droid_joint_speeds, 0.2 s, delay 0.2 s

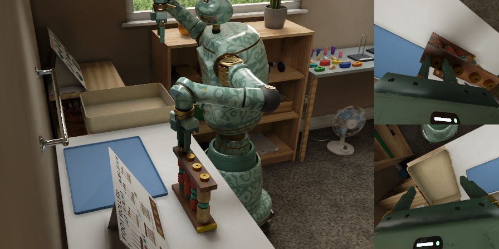R joints 143 31 -82 110 -94 129 -140, 351 -102 411, 1 0 -100, -1 100 0, 110. L joints 96 104 -74 109 137 -123 75, 340 550 202, 0 0 -100, -44 90 0, 28. Torso joints 233. Base. Camera 522 1743 933, -14 -87 -47, -99 16 1

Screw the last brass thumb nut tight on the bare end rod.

[0.01, 0.00, 0.00, 0.00, 0.00, 0.00, -0.01, 0.00, 0.16, 0.01, -0.11, 0.03, 0.02, -0.06, -1.95, 1.00, -0.002, 0.000, 0.000, 0.00]
